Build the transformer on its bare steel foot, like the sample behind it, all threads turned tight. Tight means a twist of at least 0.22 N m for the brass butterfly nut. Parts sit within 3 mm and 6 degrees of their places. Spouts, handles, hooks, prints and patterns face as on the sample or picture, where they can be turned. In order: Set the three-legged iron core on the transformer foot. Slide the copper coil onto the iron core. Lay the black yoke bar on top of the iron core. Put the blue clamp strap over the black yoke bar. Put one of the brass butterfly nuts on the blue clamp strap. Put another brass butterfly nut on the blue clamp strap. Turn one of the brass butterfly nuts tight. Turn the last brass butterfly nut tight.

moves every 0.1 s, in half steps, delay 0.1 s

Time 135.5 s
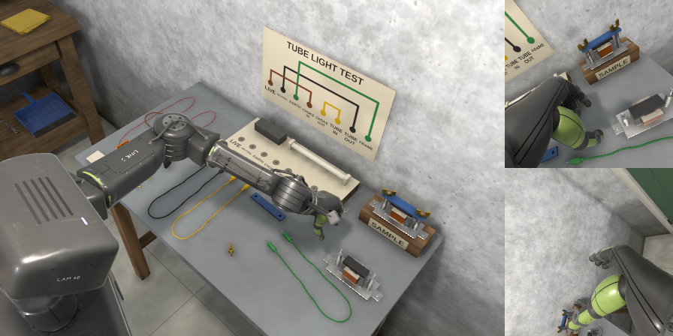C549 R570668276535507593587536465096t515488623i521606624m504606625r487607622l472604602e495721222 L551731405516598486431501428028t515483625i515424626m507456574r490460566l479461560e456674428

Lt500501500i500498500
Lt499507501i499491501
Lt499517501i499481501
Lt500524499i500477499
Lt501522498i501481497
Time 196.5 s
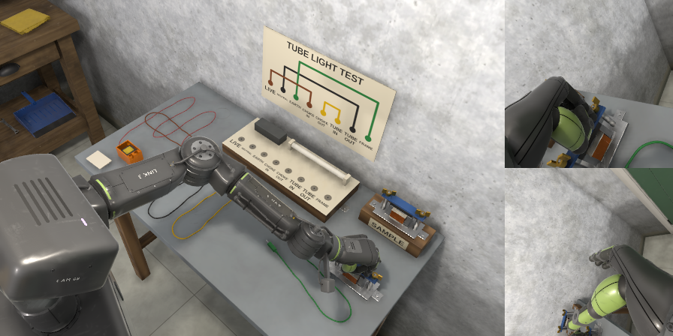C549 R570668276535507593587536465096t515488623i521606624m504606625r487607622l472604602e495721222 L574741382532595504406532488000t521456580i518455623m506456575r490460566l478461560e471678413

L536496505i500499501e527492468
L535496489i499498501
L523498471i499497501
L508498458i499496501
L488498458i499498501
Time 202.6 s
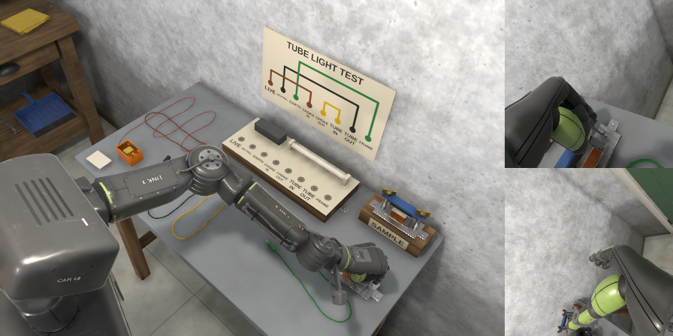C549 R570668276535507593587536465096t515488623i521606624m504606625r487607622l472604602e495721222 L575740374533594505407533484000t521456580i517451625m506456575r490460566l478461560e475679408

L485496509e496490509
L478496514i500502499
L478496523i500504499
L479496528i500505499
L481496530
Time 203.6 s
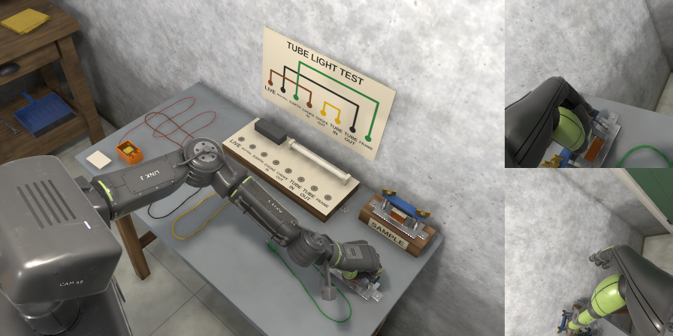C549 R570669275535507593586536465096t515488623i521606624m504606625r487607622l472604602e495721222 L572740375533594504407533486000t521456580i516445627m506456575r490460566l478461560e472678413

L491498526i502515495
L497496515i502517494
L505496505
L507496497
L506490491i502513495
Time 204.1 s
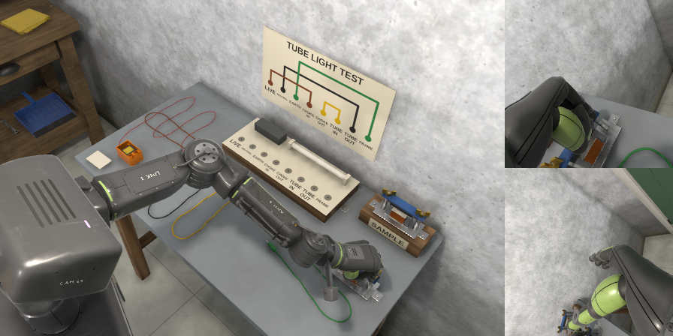C549 R570668276535507593587536465096t515488623i521606624m504606625r487607622l472604602e495721222 L573740375533594505407533485000t521456580i517454624m506456575r490460566l478461560e473678411

L507474493i502508496
L505460495i500501500e507472497
L494458513i500498501
L480460534i499497501
L466462557500502500500
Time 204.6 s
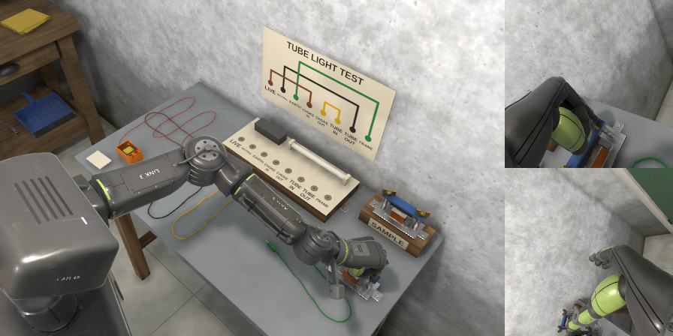C549 R570668276535507593587536465096t515488623i521606624m504606625r487607622l472604602e495721222 L573733376533594506407533484000t521457581i518457623m506456575r490460566l478461560e473672413

L457466571i500498501e454468556
L452484580
L455506576498502500500
L469524553i499498501
L483532526i499498501
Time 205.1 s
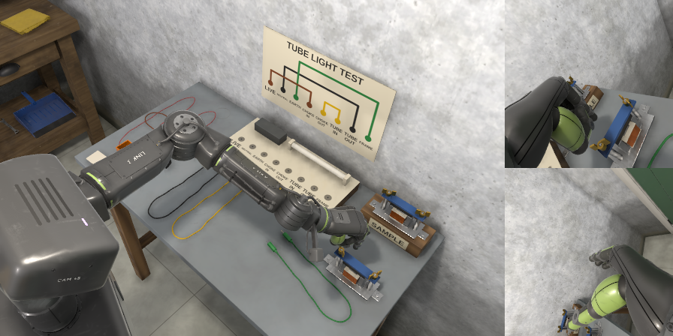C549 R570668276535507593587536465096t515488623i521606624m504606625r487607622l472604602e495721222 L563729395533594504407533486000t521456580i518454624m506456575r490460566l478461560e460670426

L493520507
L496506503
hold
hold
L498514502
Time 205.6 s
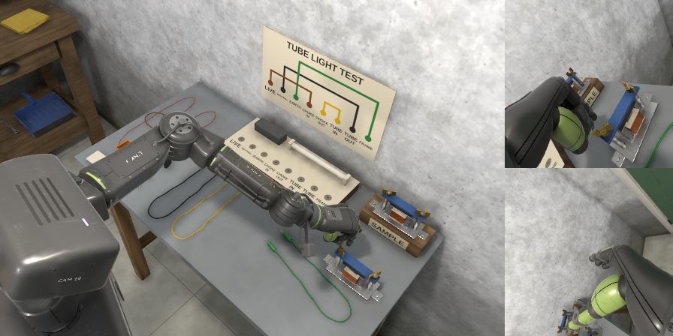C549 R570668276535507593587536465096t515488623i521606624m504606625r487607622l472604602e495721222 L562733396533594504407533486000t521456580i517453624m506456575r490460566l478461560e459672427

L500528502500500502500
L500536502e508516490
L498530498
L491518485
L485506472
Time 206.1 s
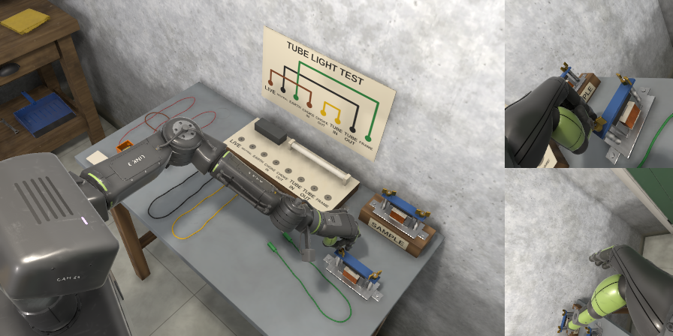C549 R570668276535507593587536465096t515488623i521606624m504606625r487607622l472604602e495721222 L562741396532595505406532486000t521456580i517453624m506456575r490460566l478461560e460676425

L475498474
L465498486
L462498501
L465498517
L477498531
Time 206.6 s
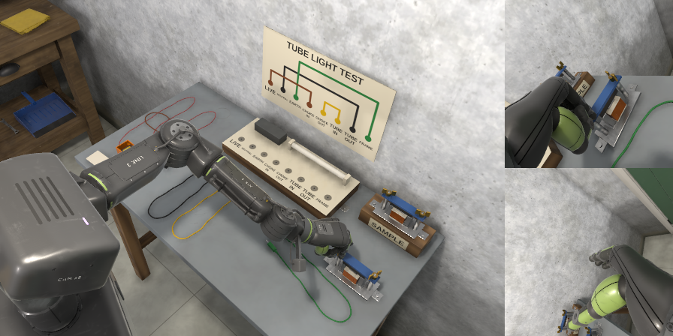C549 R570668276535507593587536465096t515488623i521606624m504606625r487607622l472604602e495721222 L555741393532595505406532486000t521456580i517452625m506456575r490460566l478461560e456678428

L491498538e488488510
L509498537
L524496532
L533498514
L534496498
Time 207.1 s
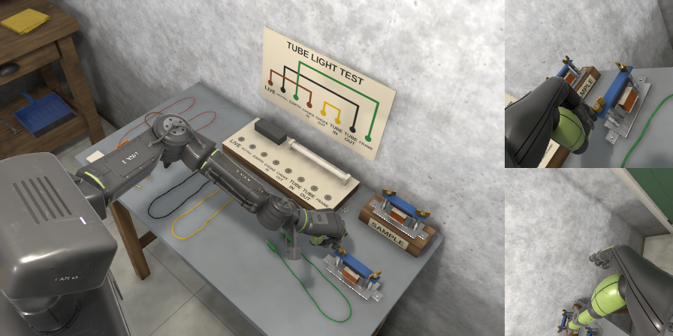C549 R570668276535507593587536465096t515488623i521606624m504606625r487607622l472604602e495721222 L557741400532595505406532486000t521456580i518455623m506456575r490460566l478461560e456676428

L527496481
L518496466
L500496459i499496501
L483498454i499496501
L471502463500502500500i500497501e496502503
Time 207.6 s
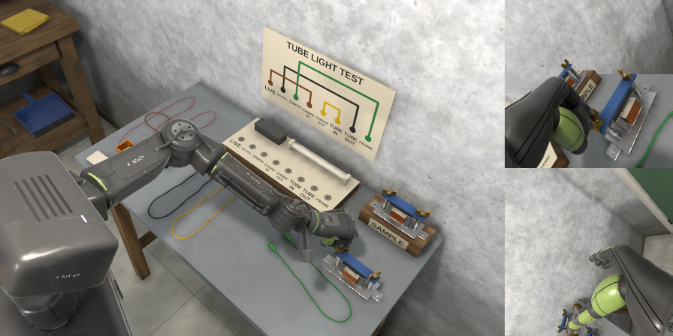C549 R570668277535507593587536465096t515488623i521606624m504606625r487607622l472604602e495721222 L561740396532595505407532485000t521456580i517451625m506456575r490460566l478461560e460677425

L460502483
L461500509
L468500526i500503499
L485500538
L502498540i500504499
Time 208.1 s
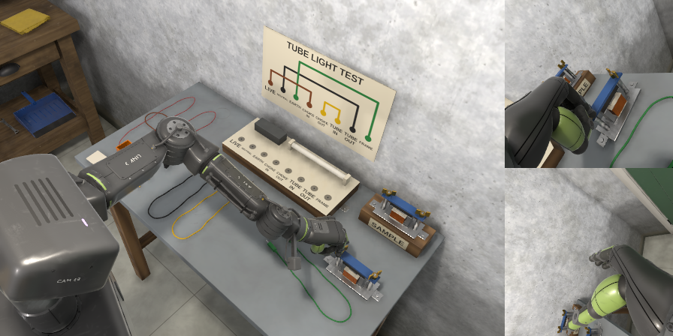C549 R570668276535507593587536465096t515488623i521606624m504606625r487607622l472604602e495721222 L554741394532595505406532487000t521456580i517450625m506456575r490460566l478461560e454677429

L519498533
L530496521
L533498502i499497501
L532498488i499495501
L521498472i499494502e525498481
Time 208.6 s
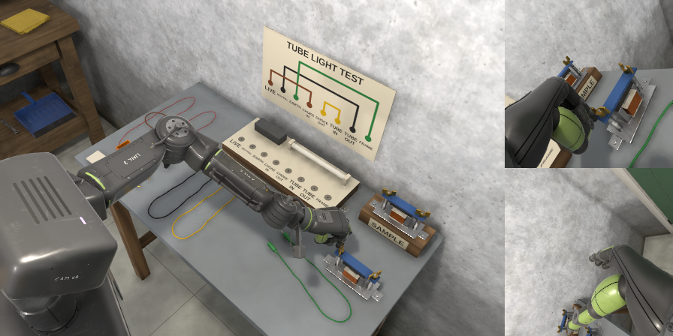C549 R570668276535507593587536465096t515488623i521606624m504606625r487607622l472604602e495721222 L560741400532595505406532486000t521456580i518456623m506456575r490460566l478461560e458676426

L507496462i499496501e521500484
L488496459i499497501e505504495
L474498462e494506503
L466498480e484504511
L461498497e479498516
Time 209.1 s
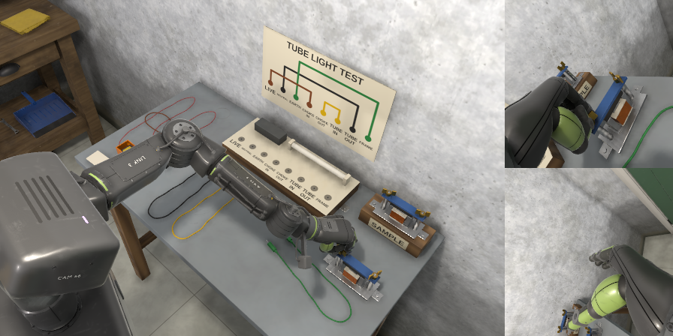C549 R570668276535507593586536465096t515488623i521606624m504606625r487607622l472604602e495721222 L558741392532595505406532486000t521456580i516445626m506456575r490460566l478461560e459677426

L467500517
L476500533i501507498
L493500546i501508498
L509500545i500503499
L524498530i500503499
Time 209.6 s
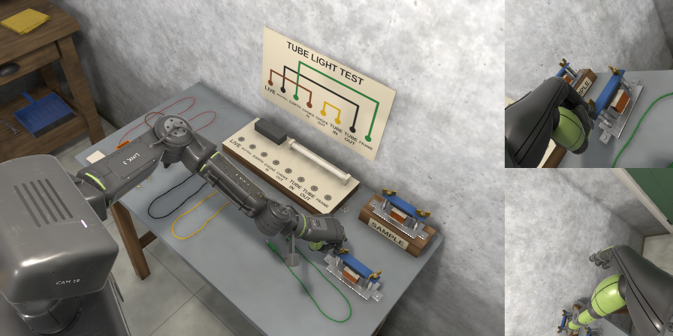C549 R570668276535507593587536465096t515488623i521606624m504606625r487607622l472604602e495721222 L554741397532595505406532487000t521456580i517454624m506456575r490460566l478461560e454676429

L534496510i500499500
L533496490i500499500
L526496475i499495502
L510498466i499494502
L496498458
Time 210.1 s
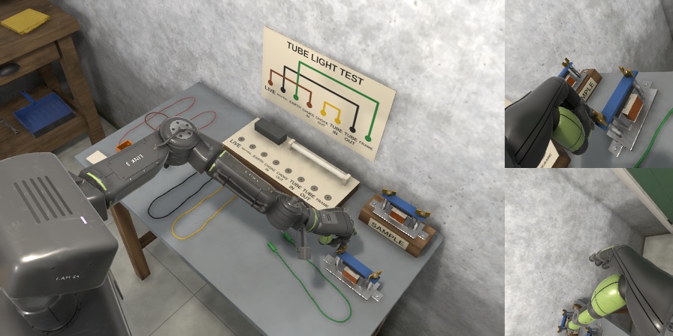C549 R570668276535507593587536465096t515488623i521606624m504606625r487607622l472604602e495721222 L562741397532595505406532486000t521456580i517453624m506456575r490460566l478461560e460676425

L479500463i499497501e498502500
L465500474e489500508
L460500493
L461500509
L471500528
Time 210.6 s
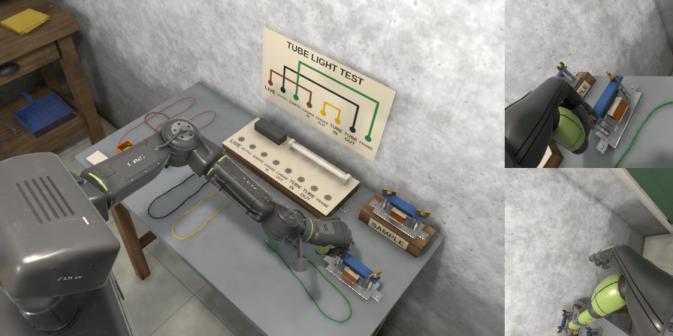C549 R570668276535506593586536465096t515488623i521606624m504606625r487607622l472604602e495721222 L556741392532595504406532487000t521456580i516446626m506456575r490460566l478461560e457677428

L486500541
L502500544i501504499
L519498535i500503499
L530498517
L534498498i499498501
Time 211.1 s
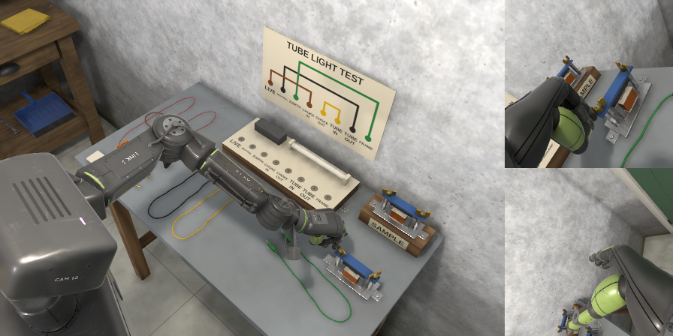C549 R570668276535507593587536465096t515488623i521606624m504606625r487607622l472604602e495721222 L557741400532595505406532486000t521456580i518457623m506456575r490460566l478461560e456676428

L527498481i499497501e532498478
L518498468e525498481
L501498461e518502486
L487498462i499497501
L485498472i499498501
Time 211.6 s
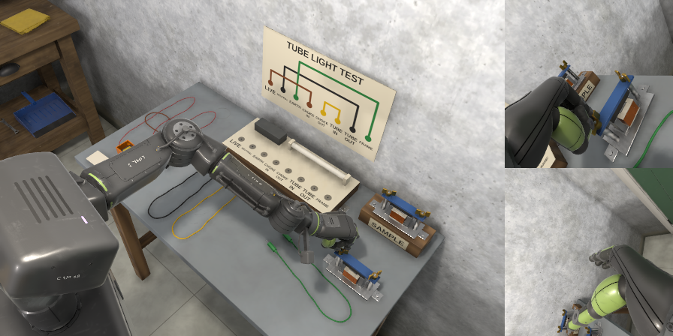C549 R570668276535507593587536465096t515488623i521606624m504606625r487607622l472604602e495721222 L561741395532595505406532486000t521456580i517452625m506456575r490460566l478461560e460676425

hold
hold
Li500501500
L494498499
L483496497i500503499
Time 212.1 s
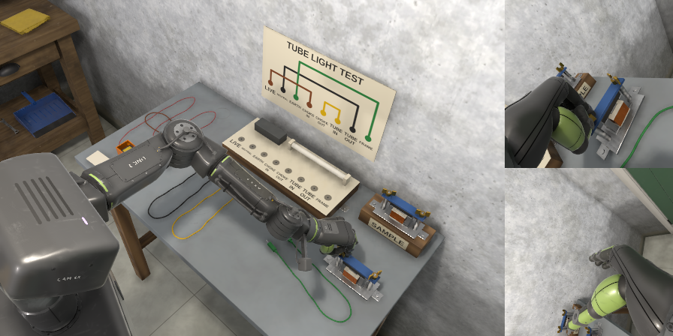C549 R570668276535507593587536465096t515488623i521606624m504606625r487607622l472604602e495721222 L560741392532595505406532486000t521456580i516447626m506456575r490460566l478461560e460676425

L471494499i501505498
L467494508i501506498
L472496513i501507498
L491496506i501509497
L506498497i501509497
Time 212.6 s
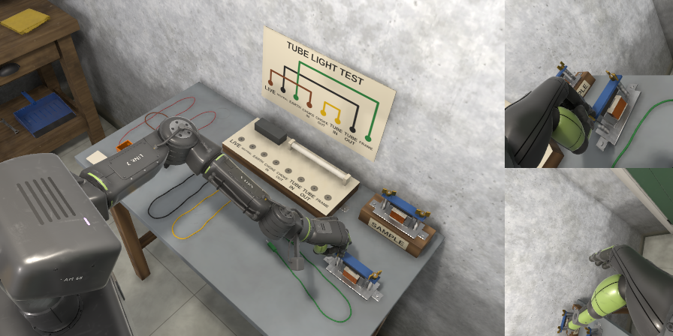C549 R570669276535507593586536465096t515488623i521606624m504606625r487607622l472604602e495721222 L556740392532595504406532487000t521456580i517446626m506456575r490460566l478461560e457676427

L505498495i501509497
L498498498i501507497
L487498509i501507497
L479498516
L476498523
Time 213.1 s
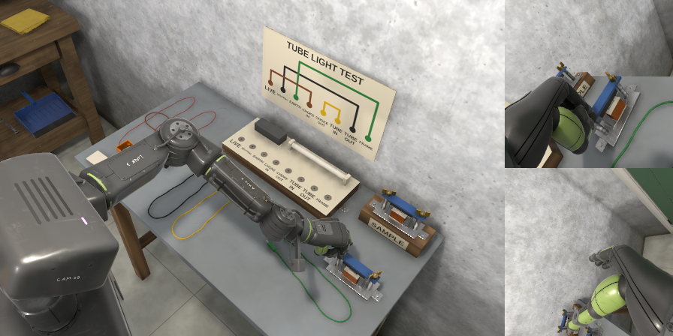C549 R570668276535507593587536465096t515488623i521606624m504606625r487607622l472604602e495721222 L556740392532595504406532487000t521456580i517451625m506456575r490460566l478461560e457677427

L477498527
L481498530i502511496
L483500530
hold
L489500527
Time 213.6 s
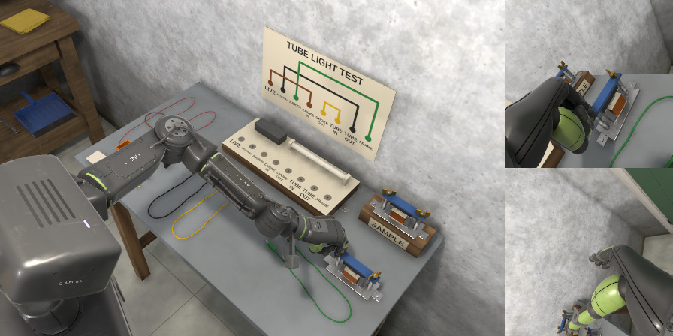C549 R570668275535507593586536465096t515488623i521606624m504606625r487607622l472604602e495721222 L554740393532595503406532488000t521456580i518447626m506456575r490460566l478461560e454677429

hold
Li501514495
L490500524
L497500515e507490497
L503500506i502515494
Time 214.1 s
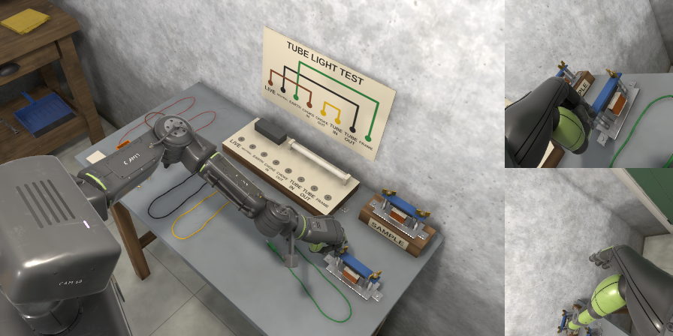C549 R570668276535507593587536465096t515488623i521606624m504606625r487607622l472604602e495721222 L554740393532595503406532488000t521456580i517450625m506456575r490460566l478461560e455676429

L506498497
L507492493i502511495
L506474491i501503499
L505458493i499495502
L485454507495494497500i499494503
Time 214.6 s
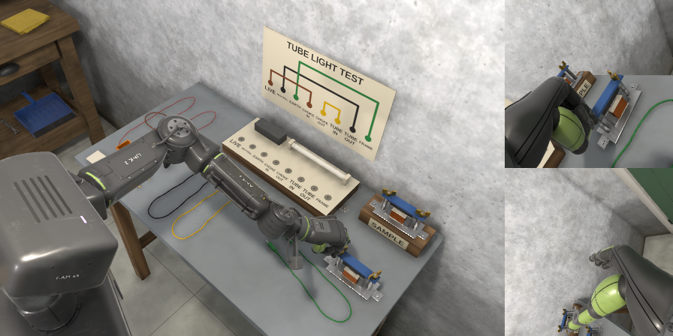C549 R570668276535507593587536465096t515488623i521606624m504606625r487607622l472604602e495721222 L556736392532595505406532486000t521457580i519457623m506456575r490460566l478461560e457673427

L460458524489488496500
L438452536482482493500e437484541
L425442543478478492500i499498501
L420440542478478492500
L420438542478478492500i500498501
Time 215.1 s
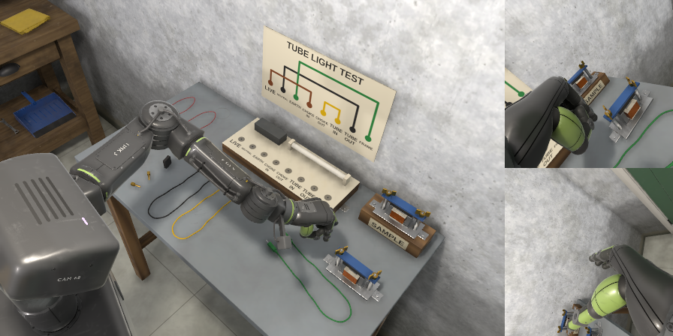C549 R570668276535507593587536465096t515488623i521606624m504606625r487607622l472604602e495721222 L543724399537593497411534469000t521456580i518454624m506456575r490460566l478461560e440670437

L422438541476476492500i500498501
L424440541478478492500e410480521
L434448537480480492500
L446460529485484495500
L468478516491492498500
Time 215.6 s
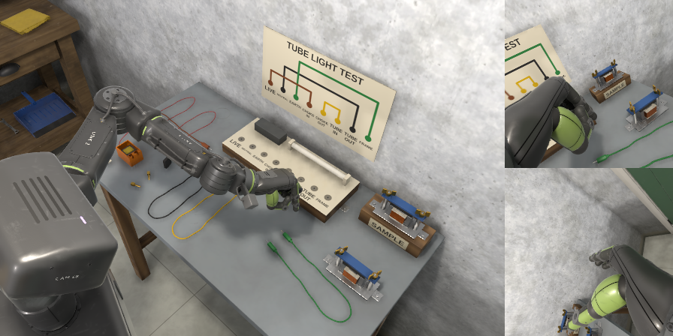C549 R570668276535507593587536465096t515488623i521606624m504606625r487607622l472604602e495721222 L525709409546588488423532446000t521456580i518452625m506456575r490460566l478461560e418666443

hold
hold
hold
hold
hold
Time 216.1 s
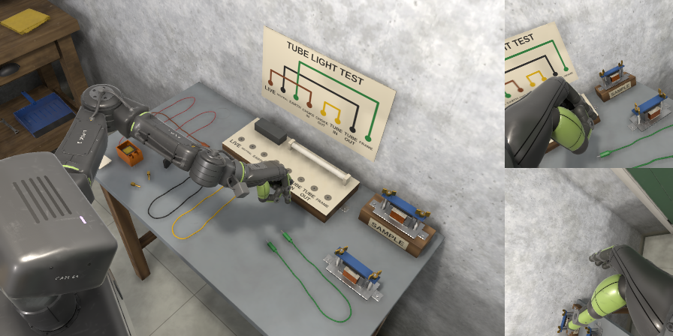C549 R570668276535507593587536465096t515488623i521606624m504606625r487607622l472604602e495721222 L522707410546588486424531443000t521456580i518452625m506456575r490460566l478461560e416666443

L498498498
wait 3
L498498498t500500502i499497501
Lt499502518i499483504m499499511r500501505l500500501
Lt496519538i500464504m498491531r500499524l501503514
Lt495542540i503455500m498463546r498473550l499490538
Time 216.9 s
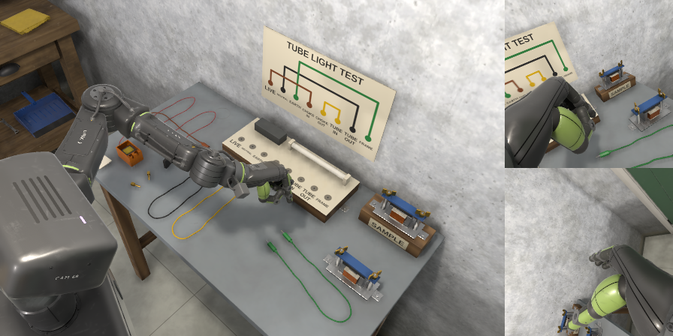C549 R570668276535507593587536465096t515488623i521606624m504606625r487607622l472604602e495721222 L522707410546588487424531443000t520459600i516434629m506456589r490461575l479463564e416666443

Lt495551524i504460496m498441537r497446549l494458546
Lt498536506i504476495m500449517r497437527l493437528
Lt499517498m500474502r500465506l496450505
Lt500507498m500491499r501483498l499475494
Lr501493498l501491496
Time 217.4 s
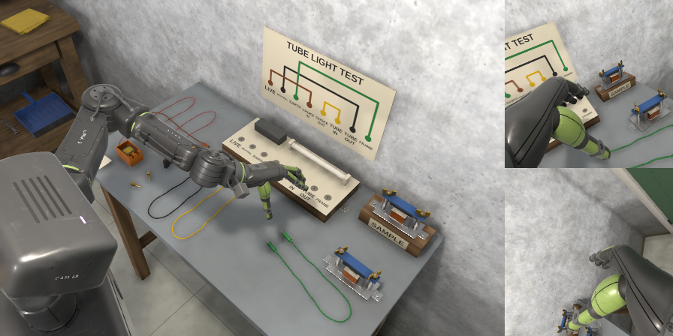C549 R570668276535507593587536465096t515488623i521606624m504606625r487607622l472604602e495721222 L522707410546588486424531443096t515511623i521398626m504395625r488397623l472400605e416666443

Ll500494497
Lm500499500
Lr500499500
hold
hold
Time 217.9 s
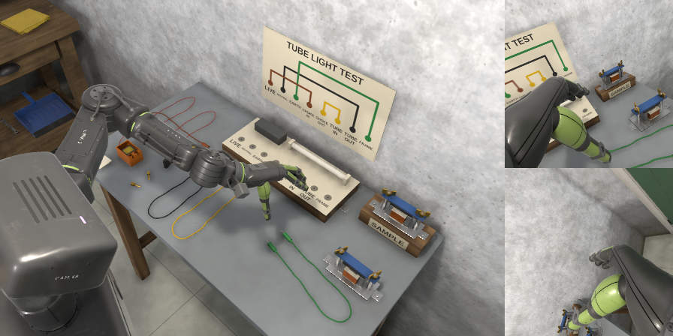C549 R570668276535507593587536465096t515488623i521606624m504606625r487607622l472604602e495721222 L522707410546588486424531443096t515513623i521398625m504394625r488393621l472396602e416666443

hold
hold
hold
hold
hold
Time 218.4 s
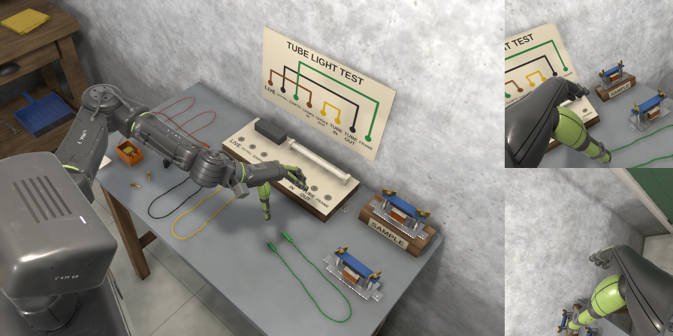C549 R570668276535507593587536465096t515488623i521606624m504606625r487607622l472604602e495721222 L522707410546588487424531443096t515513623i521398625m504394625r488393621l472396602e416666443

done
